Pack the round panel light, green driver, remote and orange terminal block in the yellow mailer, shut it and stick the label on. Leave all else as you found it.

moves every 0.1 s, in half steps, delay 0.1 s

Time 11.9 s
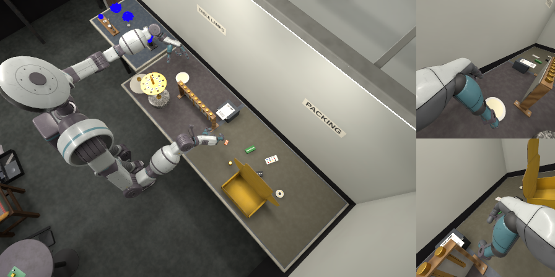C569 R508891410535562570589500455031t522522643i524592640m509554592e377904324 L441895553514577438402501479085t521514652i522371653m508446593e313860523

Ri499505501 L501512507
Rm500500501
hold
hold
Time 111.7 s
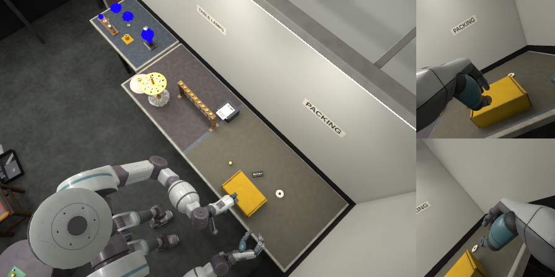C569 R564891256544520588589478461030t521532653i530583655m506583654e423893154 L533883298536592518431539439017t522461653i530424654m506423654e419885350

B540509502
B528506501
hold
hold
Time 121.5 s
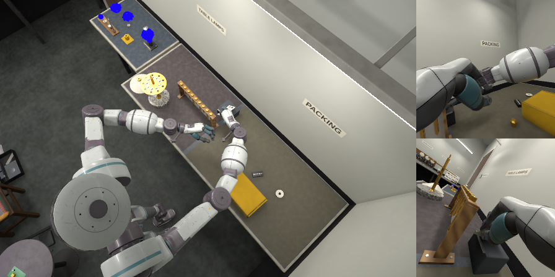C569 R521898444480582554471443577000t521550652i531564654m506569654e509839295 L499876392569564466428560466017t522461653i530424655m506423654e331840413

R499438497t502509497i499492497m500496498 L499502502
R505434489501500503500
R512440466504500506500
R519450438506500510500t502510496i499491496
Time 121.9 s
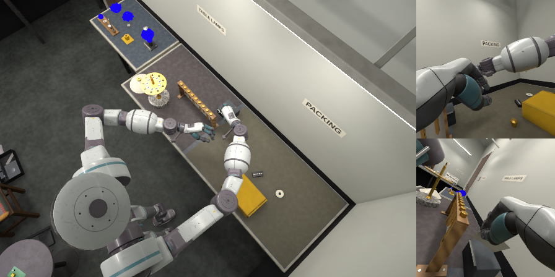C569 R521884443479582554472442577000t521550652i530564654m506569654e517831290 L499876393569564466428560466017t522461653i530424655m506423654e331840413

R526464415509500513500
R529474400511500514500t503513496i499490496
R529484394510500516500t503515495i500489496m500496498
R529484394510500516500e523542389
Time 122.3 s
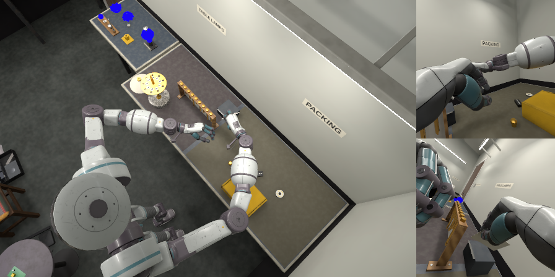C569 R526877424473576559477436573000t521550652i529564654m506569654e529832269 L499876392569564466428560466017t522461653i530424655m506423654e331840413

R530484397510498516500t503515495i500488495e515544392
R530486397510498516500i499488495e509540395 L500502496
R529492394510500516500 L505504471
R531488395511500514500 L514504444
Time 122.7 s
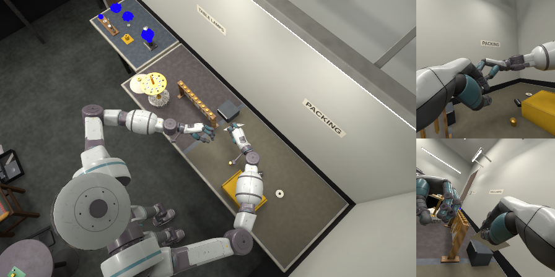C569 R532873402465569564485429569000t521550652i530564654m506569654e534840246 L499877392569564466428560466017t522461653i530424655m506423654e331840413

R530494392510500516500 L522510419
R530500392510500516500 L528512407
R532502393510500516500 L535512406
R531504395510500516500 L542512409e562542497
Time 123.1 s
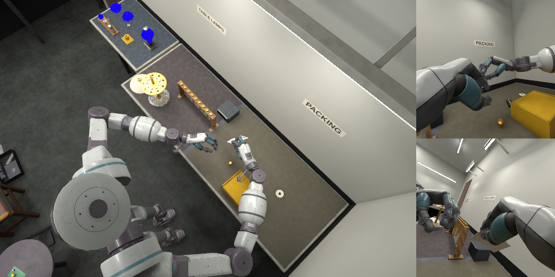C569 R539871377459559569494422563000t521550652i530564654m506569654e532847219 L505879372569564467428560466017t522461653i530424655m506423654e340848412

R529508394510500516500 L553512415
R529514394510500516500 L562512419
R529516394511498514500 L568514424
R529518394511498514500 L575510432e592550480
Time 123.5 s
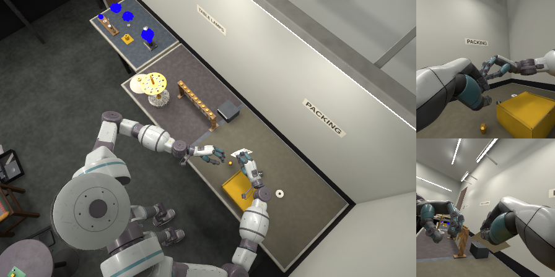C569 R543872358454551573502419558000t521550652i530564654m506569654e528851206 L516881356569564467428560466017t522461653i530424655m506423654e352857411

R530520397510500516500 L582510442e596544480
R530524397510500516500 L586510451e598540477
R529528396510500516500 L590512457e597538474
R529522396511500514500 L594506463e598530472
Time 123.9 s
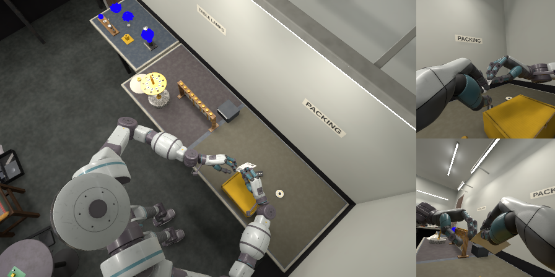C569 R550876333449539577512415551000t521550652i530564654m506569654e521855188 L536884343569564466427560467017t522461653i530424655m506423654e377869405

R529524396510500516500 L595508466e597524470
R528524398510500516500 L593508470e593520470
R522522413507500512500 L578508476
R518518431506500510500 L562506482
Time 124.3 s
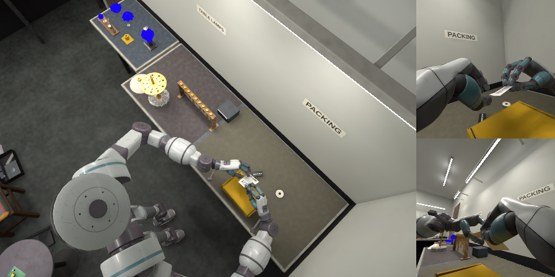C569 R555880312446528579522414546000t521550652i530564654m506569654e515856178 L555886336569564466427560467017t522461653i530424655m506423654e397873398

R511508463 L533500492
R503504488 L510502498
hold
Rt503509497i499491496m500497499
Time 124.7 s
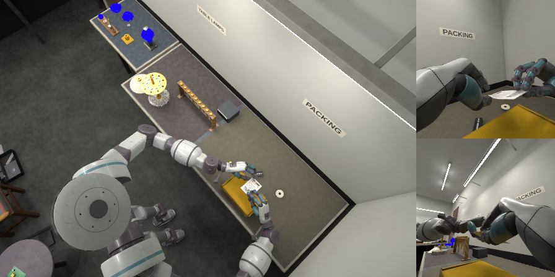C569 R557881308445526580523413544000t521550652i530564654m506569654e514857176 L560886335569564466427560467017t522461653i530424655m506423654e401874397

R500502500
hold
R501502498
R501502498
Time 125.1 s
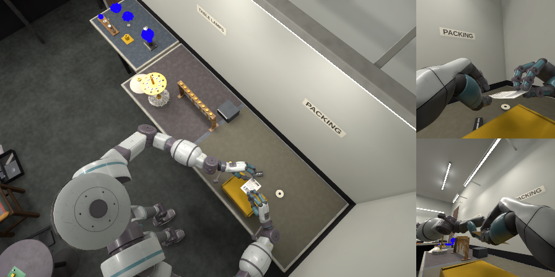C569 R557881308445526580523413544000t521549652i530564654m506569654e514857176 L560886335569564467427560466017t522461653i530424655m506423654e401874396

R501500498
hold
hold
hold
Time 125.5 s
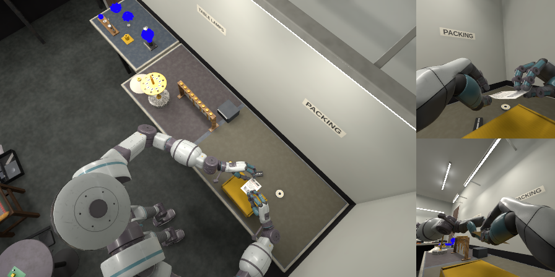C569 R557881307445526580523413544000t521549652i530564654m506569654e514857176 L560886335569564467428560466017t522461653i530424655m506423654e401874396

L489504513
R498504499 L479506525
R491518500 L478508527
R483536503 L483504521
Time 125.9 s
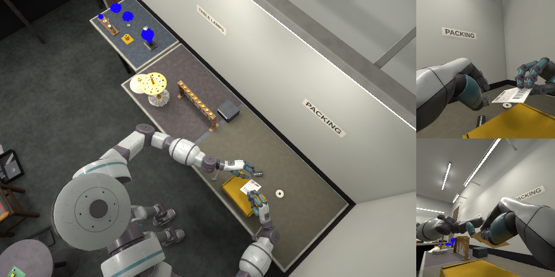C569 R557882307445526580523413544000t521549652i530564654m506569654e514857176 L557887339569564467427560466017t522461653i530424655m506423654e398874397

R481546502 L490506511
R484546501 L498508499
R486540497496500503500 L508514484
R485536495491496505500 L514518471e517516479
